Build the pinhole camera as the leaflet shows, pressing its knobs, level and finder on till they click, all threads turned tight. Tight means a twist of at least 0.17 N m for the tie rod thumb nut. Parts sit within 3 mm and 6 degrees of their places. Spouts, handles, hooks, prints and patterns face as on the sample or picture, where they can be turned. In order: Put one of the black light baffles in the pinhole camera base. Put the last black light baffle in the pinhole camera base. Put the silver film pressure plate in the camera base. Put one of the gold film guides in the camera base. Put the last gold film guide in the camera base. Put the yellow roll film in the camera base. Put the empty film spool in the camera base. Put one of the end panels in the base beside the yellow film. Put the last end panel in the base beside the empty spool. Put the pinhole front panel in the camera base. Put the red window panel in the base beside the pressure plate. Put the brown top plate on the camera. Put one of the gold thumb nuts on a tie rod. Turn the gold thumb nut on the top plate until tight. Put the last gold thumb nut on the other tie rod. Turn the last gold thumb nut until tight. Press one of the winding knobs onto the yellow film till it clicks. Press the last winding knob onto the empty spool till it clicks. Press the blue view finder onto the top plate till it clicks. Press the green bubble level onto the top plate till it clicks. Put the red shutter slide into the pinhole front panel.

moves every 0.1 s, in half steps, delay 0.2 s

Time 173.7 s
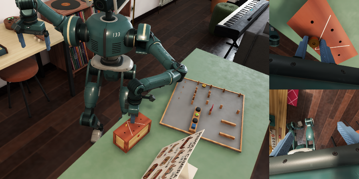C540 R399648487500600501401500510110e370608554 L517717445499600499503500400030e574675493

L500500500500390500500
L500500500500390500500
L500500500500388500500
L500500500501388498500
L500500500501388498500e500498500
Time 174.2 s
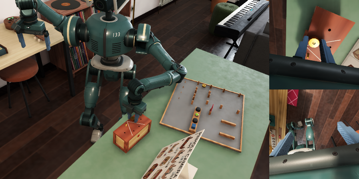C540 R399648487500600501401500510110e370608554 L517717445499600499588501452030e574677494

L500500500500388500500
L501498498500388500500
L500500500500388500500
L498500499500388500500
L500500500500388500500
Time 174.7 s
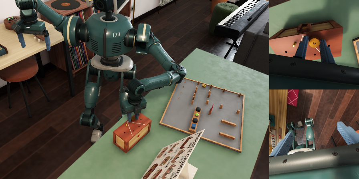C540 R399648487500600501401500510110e370608554 L517717445499600500585501552030e574677494

L500500500501390498500
L500500500501390498500
L500500500500388500500
L500500500500404500470
L500500500500482500500
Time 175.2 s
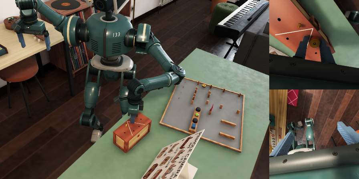C540 R399648487500600501401500510110e370608554 L517717445499600499498501600030e573680493

L500500500500564500500
L500500500500604500500
L500500500500612500500
L500500500500612500500
L500500500500612500500
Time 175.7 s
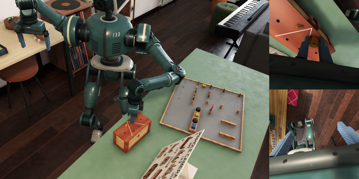C540 R399648487500600501401500510110e370608554 L517717445499600499523501597023e573680493

L500500500500612500500
L500500500500612500500
L500500500500612500500
L500500500500612500500
L500500500500612500500
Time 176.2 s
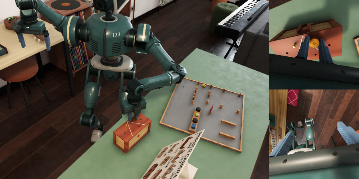C540 R399648487500600501401500510110e370608554 L517717445499600499596501529023e573678493

L500500500502612501500
L500500500502610501500
L500500500500612500500
L500500500499612502500
L500500500501612503500
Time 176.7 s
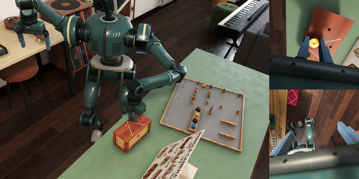C540 R399648487500600501401500510110e370608554 L517717445500600499574500432023e574676493

L500500500500612500500
L500500500500612500500
L500500500500612500500
L500500500500612500500
L500500500500612500500
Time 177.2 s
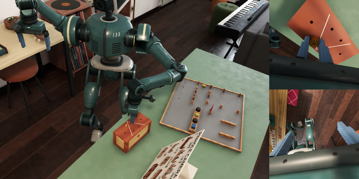C540 R399648487500600501401500510110e370608554 L517717445499600499478499402023e574675493

L500500500500612500500
L500500500500612500500
L500500500500610500500
L500500500500612500500
L500500500500612500500
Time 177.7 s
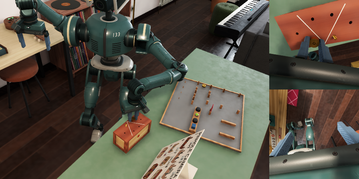C540 R399648487500600501401500510110e370608554 L517717445499600499405499470023e575674493

L500500500500612500500
L500500500500604500500
L500500500500566500500
hold
hold
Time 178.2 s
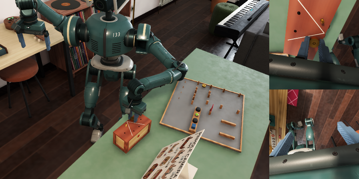C540 R399648487500600501401500510110e370608554 L517717445499600499422500562023e575673493

hold
L500500500500454500510
L500500500500408500507
L500500500500390500500
L500500500500388500500
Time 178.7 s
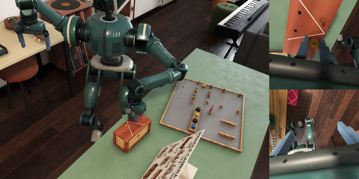C540 R399648487500600501401500510110e370608554 L517717445499600499411500546031e575673493

L500500500500388500500
L500500500500388500500
L500500500500388500500e500500500
L500500500500388500500
L500500500500388500500
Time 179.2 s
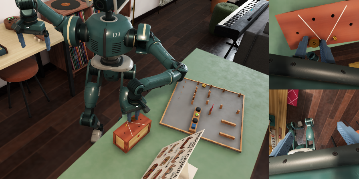C540 R399648487500600501401500510110e370608554 L517717445499600499415499447030e575674493

L500500500500390500500
L500500500500390500500
L500500500500388500500
L500500500500388500500
L500500500500388500500
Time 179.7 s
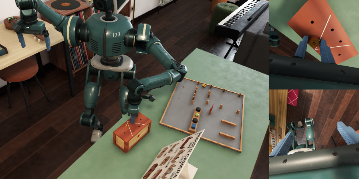C540 R399648487500600501401500510110e370608554 L517717445499600499503499400030e574675493

L500500500500388500500
L500500500500388500500
L500500500500388500500
L500500500500388500500
L500502500501390498500
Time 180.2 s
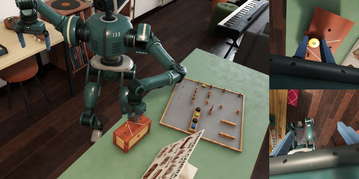C540 R399648487500600501401500510110e370608554 L517717445499600499588501452030e574677493

L500500500501390498500e500498500
L500500500500388500500
L500500500500388500500
L500500500500388500500
L500500500500388500500
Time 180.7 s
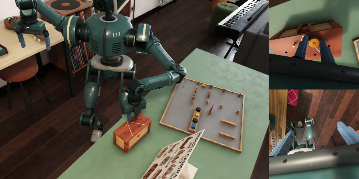C540 R399648487500600501401500510110e370608554 L517717445499600500586501552030e574677493

L500500500501388498500
L500500500501388498500
L500500500500388500500
L500500500500404500470
L500500500500482500500
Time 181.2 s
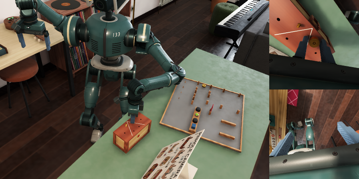C540 R399648487500600501401500510110e370608554 L517717445499600500498500600030e573679493

L500500500500564500500
L500500500500604500500
L500500500500612500500
L500500500500612500500
L500500500500612500500
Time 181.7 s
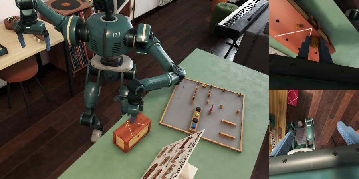C540 R399648487500600501401500510110e370608554 L517717445499600499523501597022e573679494

L500500500500612500500
L500500500500612500500
L500500500500612500500
L500500500500612500500
L500500500500610500500
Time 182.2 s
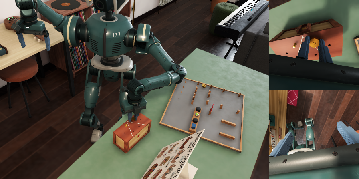C540 R399648487500600501401500510110e370608554 L517717445499600499596501529022e573677493

L500500500502610501500
L500500500502612501500
L500500500500612500500
L500500500499612502500
L500500500499612502500
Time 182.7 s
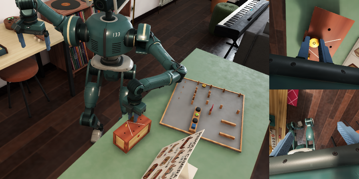C540 R399648487500600501401500510110e370608554 L517717445499600499573500432022e574676493

L500500500500612500500
L500500500500612500500
L500500500500612500500
L500500500500612500500
L500500500500612500500
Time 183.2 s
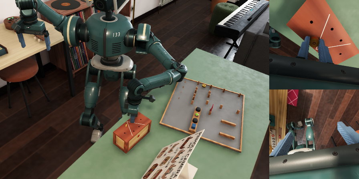C540 R399648487500600501401500510110e370608554 L517717445499600499478499402022e574675493

L500500500500612500500
L500500500500612500500
L500500500500612500500
L500500500500612500500
L500500500500612500500
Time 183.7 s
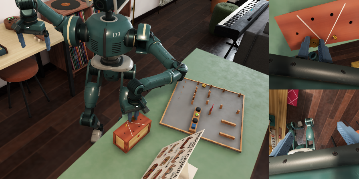C540 R399648487500600501401500510110e370608554 L517717445499600499405499470022e575673493

L500500500500612500500
L500500500500604500500
L500500500500566500500
hold
hold
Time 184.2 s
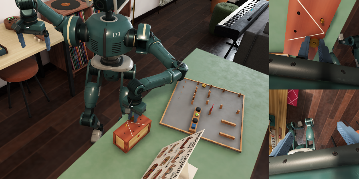C540 R399648487500600501401500510110e370608554 L517718445499600499422500562022e575673494

hold
L500500500500492500510
L500500500500454500508
L500500500500412500500
L500500500500392500500
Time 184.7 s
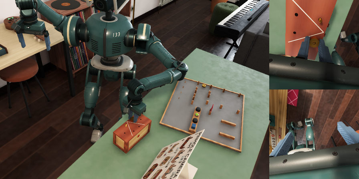C540 R399648487500600501401500510110e370608554 L517718445499600499421500561027e575672494

L500500500500390500500
L500500500500388500500
L500502500500388500500
L500502500500388500500
L500500500500388500500e500500500
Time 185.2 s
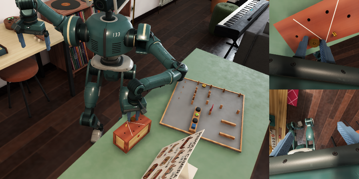C540 R399648487500600501401500510110e370608554 L517717445499600499406499466030e575674493

L500498500500388500500
L500498500500388500500
L500500500500388500500
L500502500500388500500
L500502500500388500500
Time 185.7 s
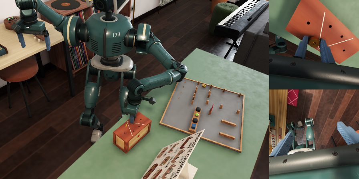C540 R399648487500600501401500510110e370608554 L517717445499600499482499402030e574674493

L500500500500388500500
L500498500500388500500
L500500500500388500500
L500500500500390500500
L500500500500390500500
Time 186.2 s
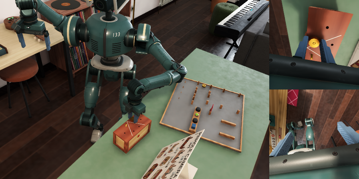C540 R399648487500600501401500510110e370608554 L517717445499600499576500435030e574676493

L500500500500388500500
L500500500501388498500e498500499
L500500500501388498500
L500500500500388500500
L500500500500388500500
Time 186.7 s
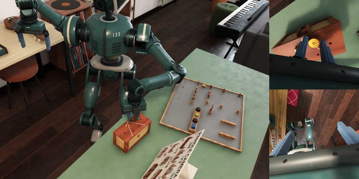C540 R399648487500600501401500510110e370608554 L517717445499600500595501533030e574678494

L500500500500388500500
L500502500500388500500
L500500500500388500500
L500500500501390498500
L498500499501404498470
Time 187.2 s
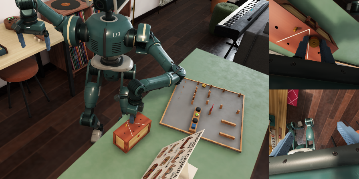C540 R399648487500600501401500510110e370608554 L517718445499600499519501598030e573679494

L500500500500480500500
L500500500500564500500
L500500500500604500500
L500500500500612500500
L500500500500612500500
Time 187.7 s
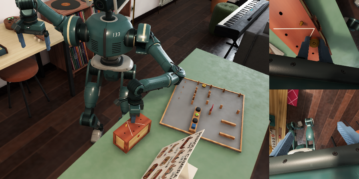C540 R399648487500600501401500510110e370608554 L517718445499600499502501600022e573680494

L500500500500612500500
L500500500500612500500
L500500500502612501500
L500500500502612501500
L500500500500612500500
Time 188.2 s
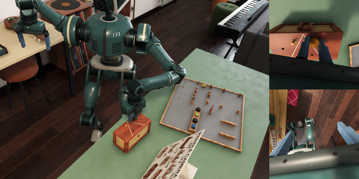C540 R399648487500600501401500510110e370608554 L517718445499600499588501548022e573678493

L500500500499612502500
L500500500499612502500
L500500500500612500500
L500500500500612500500
L500500500500612500500
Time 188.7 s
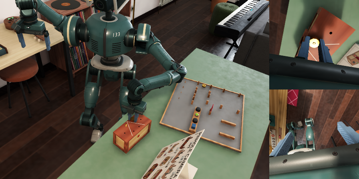C540 R399648487500600501401500510110e370608554 L517718445499600499586500448022e574676493

L500500500500612500500
L500500500502612501500
L500500500502612501500
L500500500500612500500
L500500500500612500500
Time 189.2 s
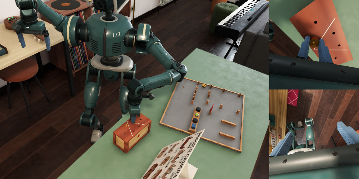C540 R399648487500600501401500510110e370608554 L517718445499600499498499400022e574675493

L500500500500612500500
L500500500500612500500
L500500500500610500500
L500500500500612500500
L500500500500612500500
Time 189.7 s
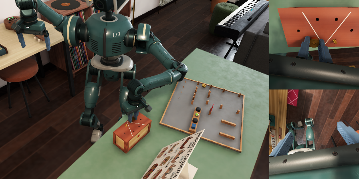C540 R399648487500600501401500510110e370608554 L517718445499600499413499451022e575674493

L500500500500612500500
L500500500500612500500
L500500500500604500500
L500500500500566500500
hold
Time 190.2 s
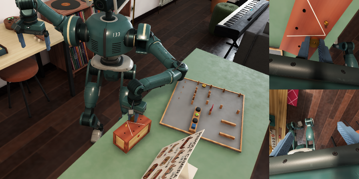C540 R399648487500600501401500510110e370608554 L517718445499600499413500550022e575673493

hold
hold
L500500500500454500510
L500500500500408500508
L500500500500390500500
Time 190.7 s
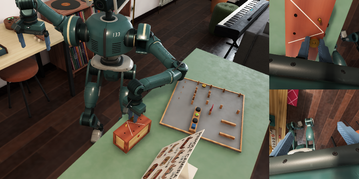C540 R399648487500600501401500510110e370608554 L517718445499600499422500563022e575673493

L500500500500388500500
L500500500500388500500
L500500500500388500500
L500500500500388500500e502498501
L500500500500388500500
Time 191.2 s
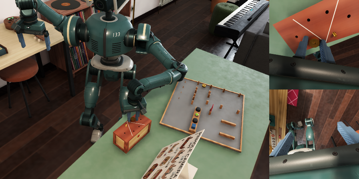C540 R399648487500600501401500510110e370608554 L517718445499600499406499466030e575674493

L500500500500388500500
L500500500500388500500
L500500500500388500500
L500500500500388500500
L500500500500388500500
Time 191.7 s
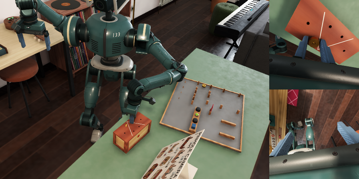C540 R399648487500600501401500510110e370609554 L517718445499600499482499402030e574674493

L500500500500388500500
L500500500500388500500
L500500500500388500500
L500500500500388500500
L500500500500388500500
